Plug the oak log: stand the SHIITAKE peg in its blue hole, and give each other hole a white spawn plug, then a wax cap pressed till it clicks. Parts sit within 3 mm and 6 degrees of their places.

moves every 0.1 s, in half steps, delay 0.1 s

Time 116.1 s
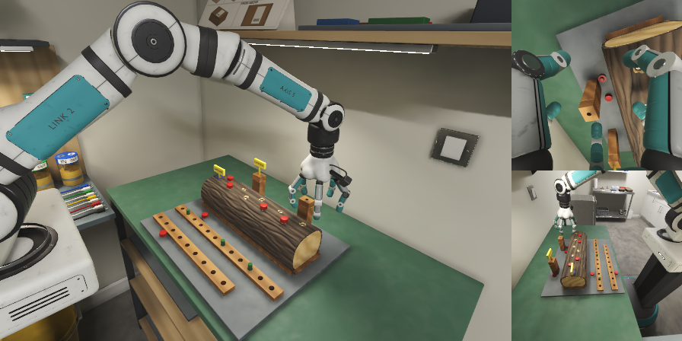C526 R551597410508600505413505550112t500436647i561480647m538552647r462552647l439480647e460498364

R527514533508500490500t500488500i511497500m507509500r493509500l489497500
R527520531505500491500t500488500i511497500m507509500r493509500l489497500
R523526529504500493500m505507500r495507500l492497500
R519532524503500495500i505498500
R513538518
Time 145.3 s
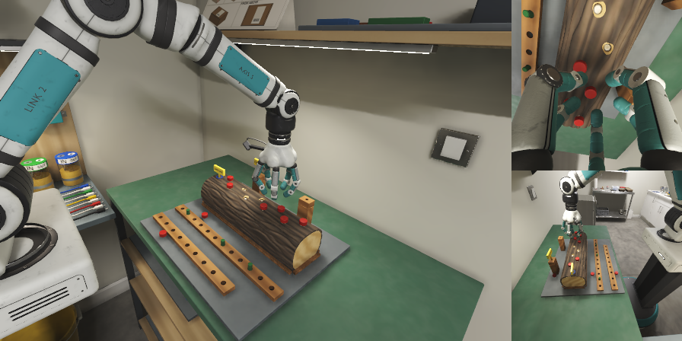C526 R520592418502600503599498513052t500466647i532490647m520528646r480527647l468490647e443484365

R456478576508526498500t500489500i511496500m507510500r493510500l489496500
R458484577509526500500t500489500i512496500m507510500r493510500l489496500
R460488581508526502500t500489500i512496500m507510500r493510500l489496500
R463494580508528502500t500489500i512497500m507510500r493510500l488497500
R465498581508530502500t500488500i512497500m507510500r493510500l488497500
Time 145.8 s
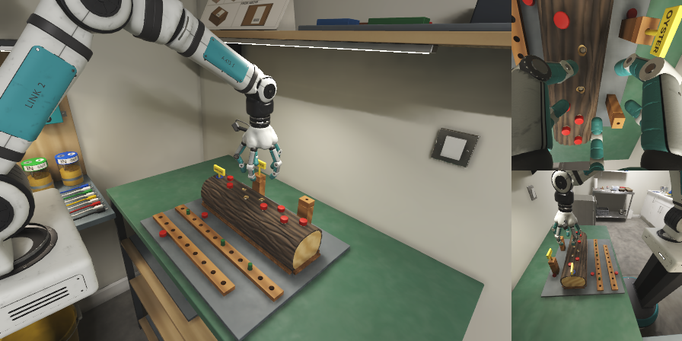C526 R508586440504600509599497489087t500449647i548484647m530542646r470542647l452484646e437483370

R466500582508530502500t500488500i511497500m507509500r493509500l488497500
R468504583505530503500t500488500i511496500m507509500r493509500l489496500
R471508582505530503500t500489500i511496500m507509500r493509500l489496500
R473514583505528503500t500489500i511496500m507510500r493510500l489496500
R475520582504526505500t500489500i511496500m507510500r493510500l489496500
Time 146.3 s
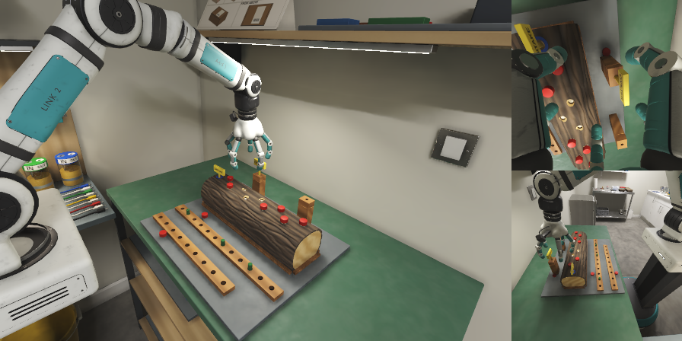C526 R499588463505599512592500461122t500430647i565479647m541556647r460556647l435479647e436489381

R479526580504526505500t500489500i511496500m507510500r493510500l489496500
R484536575504524505500t500489500i511496500m507509500r493509500l489496500
R488546571502522505500t500492500i510497499m506507499r494508499l490497499
R497560560502520505500t500493500m503504500l494498500
R504572543500516504500t500497500
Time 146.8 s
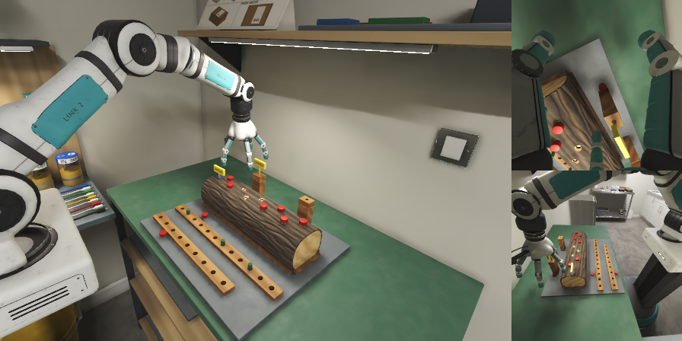C526 R494597486504599513580505441158t500413647i583473647m552571647r448571647l417473647e438504395

R510578519501510503500
R512574502502504501500
R511560492
R505540491
R501518494
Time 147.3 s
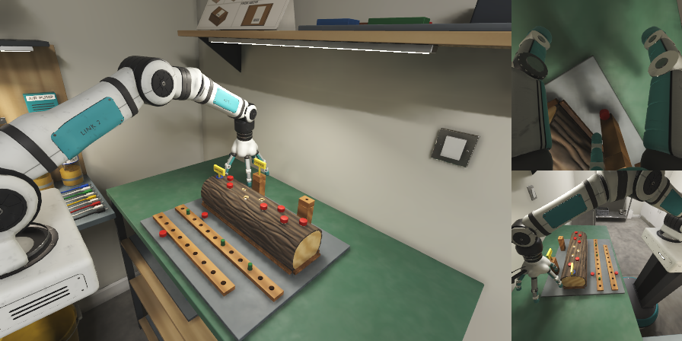C526 R496616491503599513575507434158t500410647i585472647m553573647r447573646l414472647e443519403

hold
R500498496
hold
R499502497
R499520497
R501534498500502500500
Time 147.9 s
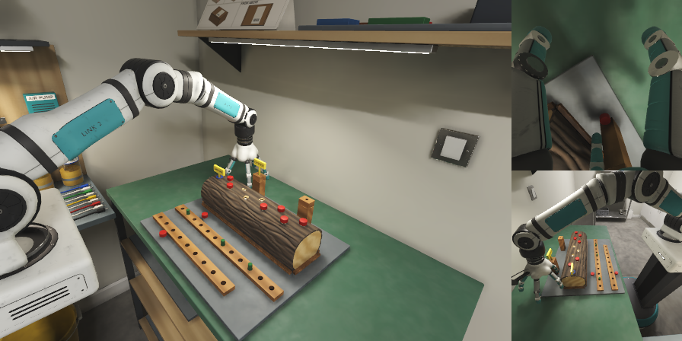C526 R496619491503599513575507434158t500410647i585472647m553573647r447573646l415472647e443520403

R502536496
R501524498
R504512500
R509500505
R513498509
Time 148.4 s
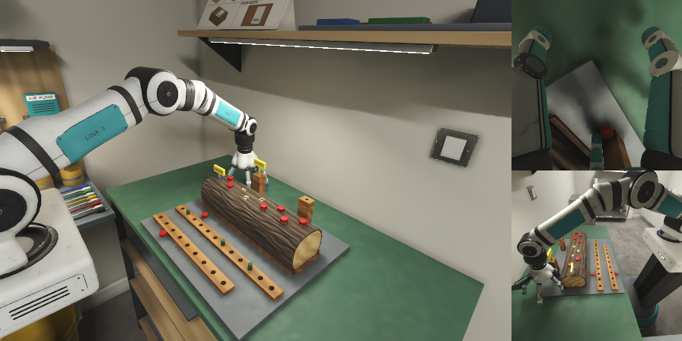C526 R497627491503599513574507433158t500410647i585472647m553573647r447573646l415472647e444524404

R516498513
R517496514
R515496510
R507498504
hold
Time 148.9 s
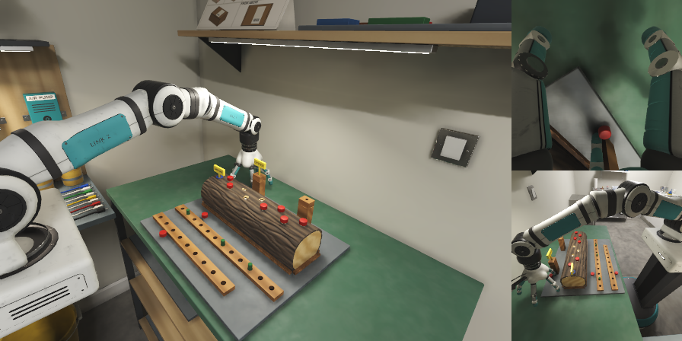C526 R501627495503599513574507433158t500410647i585472647m553573647r447573646l415472647e446532406

hold
hold
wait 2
R500496496
hold
hold
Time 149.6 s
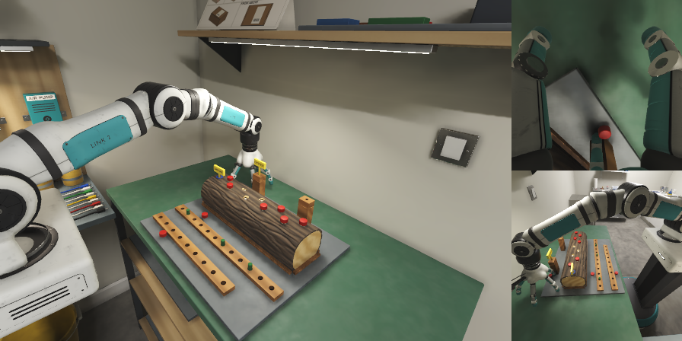C526 R501627495503599513574507433158t500410647i585472647m553573647r447573646l415472647e446532406

hold
R499484497
R498470499
R505468507
R515478515
R525490512
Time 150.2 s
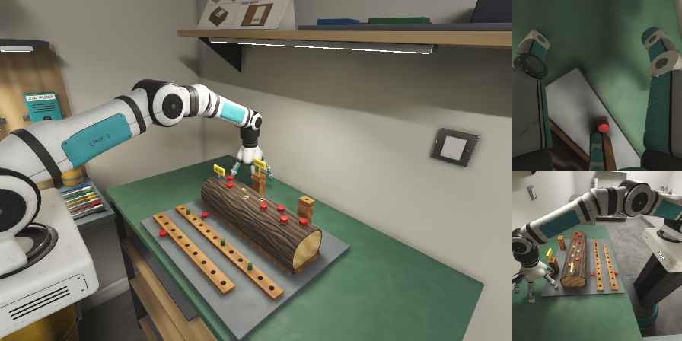C526 R502622496503599513574507433158t500410647i585472647m553573647r447573646l415472647e446532406

R530498500
R525510488
R517518482
R509522484
R500520491
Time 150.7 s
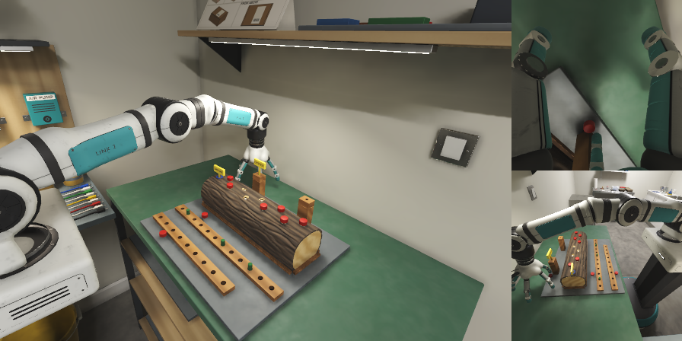C526 R508624497503599513574507433158t500410647i585472647m553573647r447573646l415472647e449541406

R491512500
R485502506
R478498511
R473498515
R470496518
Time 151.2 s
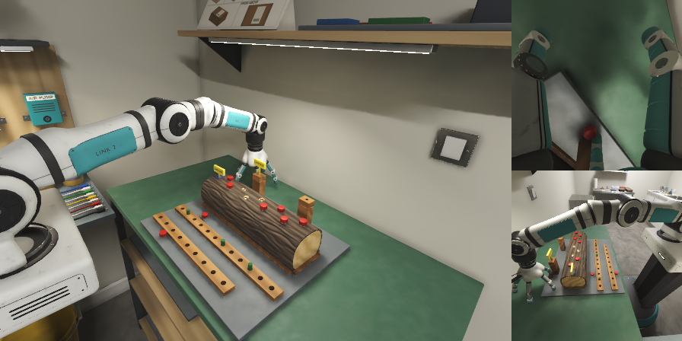C526 R506627498503599513574507434158t500410647i585472647m553573647r447573646l415472647e448542407

R471496516
R482496508
R493496501
R500486496
R500472496
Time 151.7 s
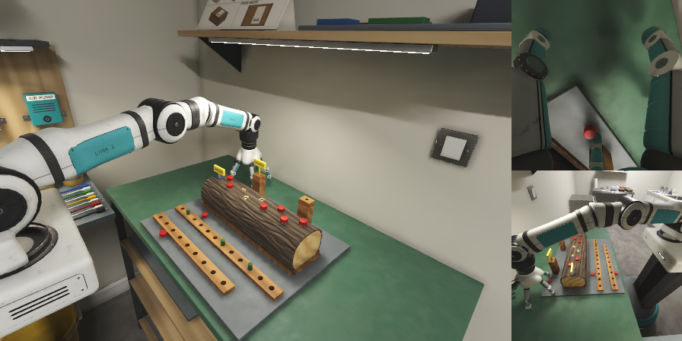C526 R500627502503599513574506433158t500410647i585472647m553573647r447573646l415472647e446542409

R501466494
R501470494
R502480496
hold
hold
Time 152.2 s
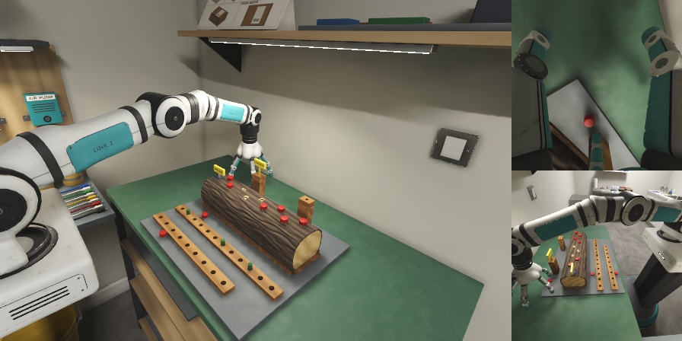C526 R501620501503599513574507433158t500410647i585472647m553573647r447573646l415472647e446539408

R498492495t500502500i498501500m499499500r502498500l502501500
R498484495500502500500t500505500i495502500m497496500r504495500l505502500
R499480493499504502500t500508500i492503500m495493500r505493500l508503500
R500482488497508501500t500510500i491503500m494492500r506492500l509503500
R500484484496510500500t500509500i490503500m494492500r506492500l509503500
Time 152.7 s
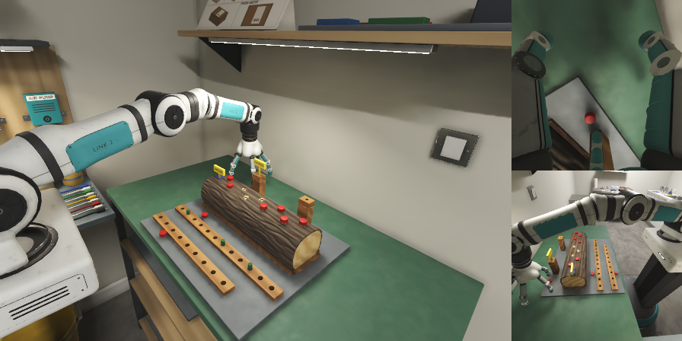C526 R501618501502599512573507432153t500415647i580474647m550568647r451568647l420474647e445538408

R500486479496512500500t500507499i490503500m494492499r506491500l510503499
R498488478496514500500t500506499i489503500m494492499r506491500l510503499
R499490477495514502500t500506500i489503500m494492500r507491500l510503500
R501492478495514502500t500507500i489503500m494491500r507491500l509503500
R501496478493516501500t500507500i489504500m493491500r507491500l510503500
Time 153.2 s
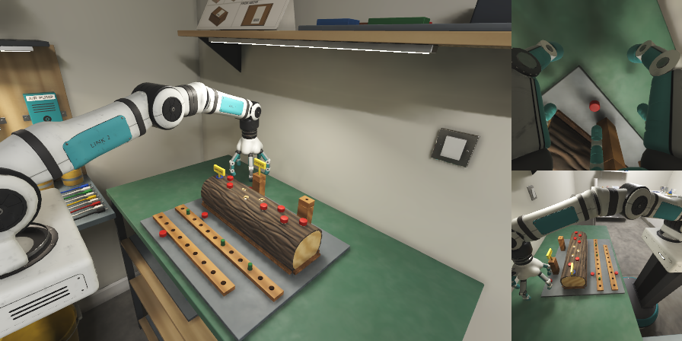C526 R501615497503600508565504424123t500428647i564479647m540556646r460555647l435479646e445533407

R500496479494516499500t500508500i489504500m493490500r507490500l511504500
R500494479496516500500t500508500i489504500m493491500r507490500l511504500
R500494479495516502500t500509500i489504500m493490500r507490500l511504500
R501496478493514501500t500509500i489504500m493490500r507490500l511504500
R500500479493514501500t500509500i489504500m493490500r507490500l512504500
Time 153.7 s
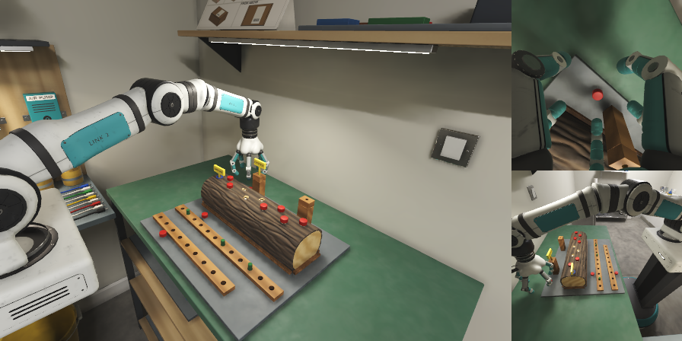C526 R501615492504600502553500415092t500440647i548484647m530542647r470541647l450484647e445530406

R500498479496516500500t500509500i488504500m493490500r507490500l512504500
R501500478496516500500t500510500i488504500m493490500r507490500l512503500
R502500476495514502500t500511500i488503500m493490500r507490500l511503500
R501502478495514502500t500511500i489503500m493490500r507490500l511503500
R500504479496514500500t500511500i494502500m493491500r503496500l511504500
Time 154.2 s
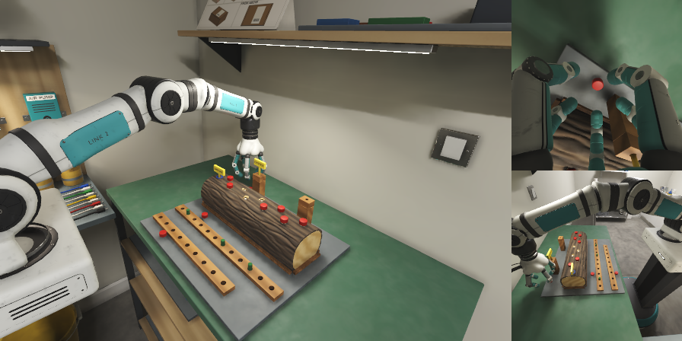C526 R502615486503600496540495409059t500455647i532490647m520528647r481527647l467489647e445529406

R500508484496510500500t500511500i494502500m497496500r503496500l505502500
R501510487496508500500t500511500m497496500r502497500l505502500
R499514490497506501500t500511500
R498510495t500502499i494502498m496495498r503496498l506502498
R500506496500502500500t500505497i490503495m494492495r506492495l510503495
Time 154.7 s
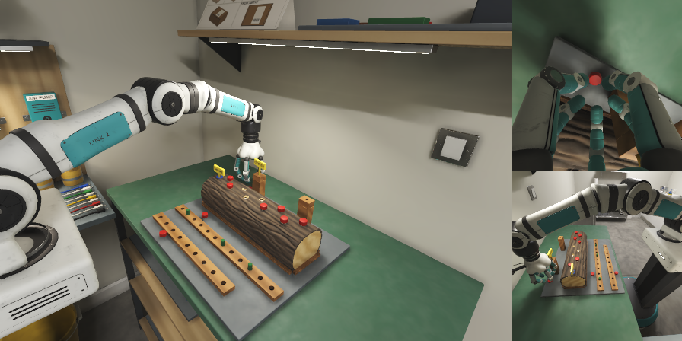C526 R502618483502600492532491406035t500472647i523492647m514519647r486520647l477493647e446530405

Rt500503500i500500499m500501500r500499500l500500499
Rt500503499i499501499m499499499r501499499l502500499
Rt500505498i495502498m497496498r503496498l505502498
R497500496t500508496i488504494m493490494r507490494l511504494
R497518496i490503495m494492495r506492495l509503495
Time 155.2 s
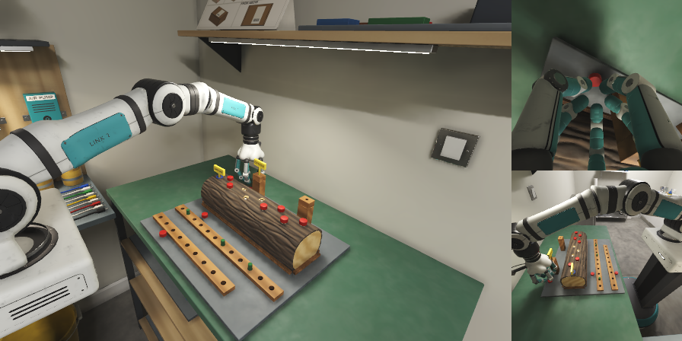C526 R502619483502600491531491405024t500477645i518495644m510515644r489515644l483494644e446530406

R498536499t500504499i495501498m497496498r503495498l505501498
R500542500t500494504i512497505m507509505r494509505l489497506
R499534497i509498506m505507506r495507506l491498506
R498520495t500498503i504500504m502503504r498503504l495499504
R500506496t500503501i499500502l501501502
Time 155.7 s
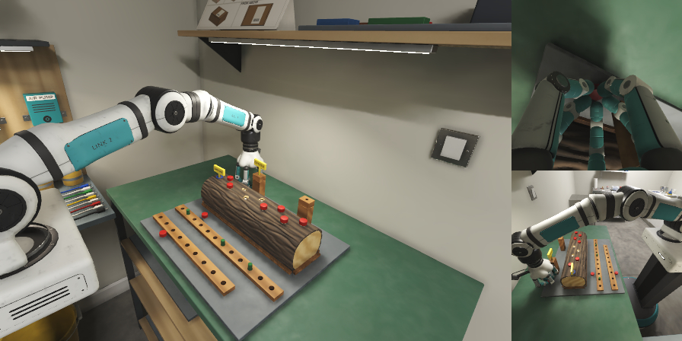C526 R502628483502600491531491405022t500479645i517494645m510514645r489514645l483494645e447535407

Ri496501500m498497500r503497500l503501500
R499498497t500505500l503501500
Rt500501499i497501498m498497498r502498498l503501498
Rt500504498i493502496m496494496r504494496l507502496
R499496497t500506496i489504493m493490493r507490493l512504493
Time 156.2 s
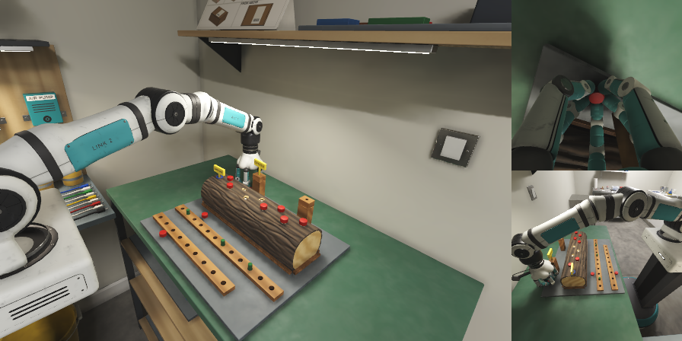C526 R502629483502600491531491405018t500482647i516495647m510514647r490514647l483495647e447536407

R497486501t500504497i492503496m496494496r504494496l508503496
R491474509t500504498
R477466526m496495497r504495497
R463460534
R456448517
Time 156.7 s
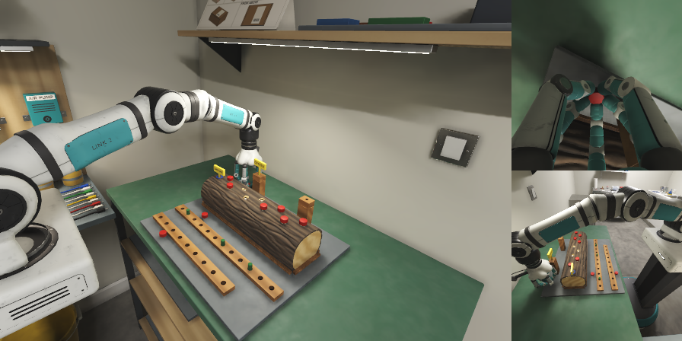C526 R499624486502600491531491405016t500483646i515495646m509512646r491513646l484495646e445536408

R460436489
R473438467505500496500
R484452455509500491500
R489458450511500488500
R494458440511500488500
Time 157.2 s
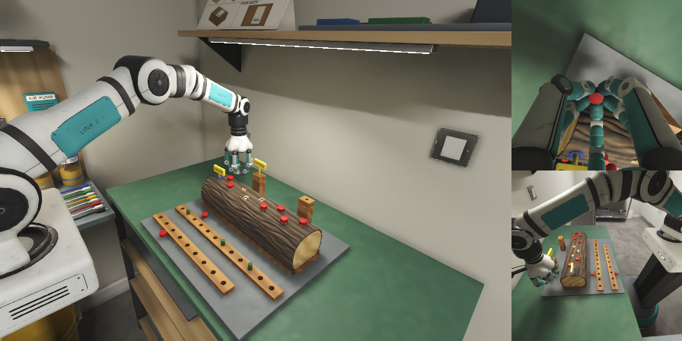C526 R491611484505600495531493405016t500483646i515495646m509513646r491513646l484495646e439515403

R498454421511500488500
R506454403509500491500
R514458396502500496500
R520470397494500506500i493502496
R527480401485500515500t500505497i491502495m496494496r505494496l509503495
